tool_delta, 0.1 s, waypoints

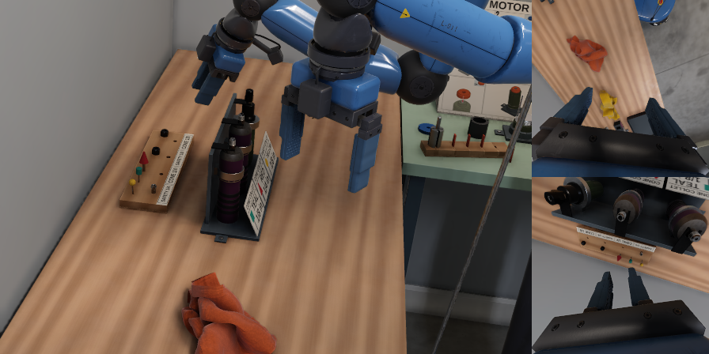R -65 653 1447, -37 90 22, 22 31 -93, 29. L 110 487 893, 0 100 0, 75 0 -66, 94. Base. Camera 881, 4 50 87, 100 -8 0

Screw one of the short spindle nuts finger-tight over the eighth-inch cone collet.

R493473521492506473500 L500500500 B500500500
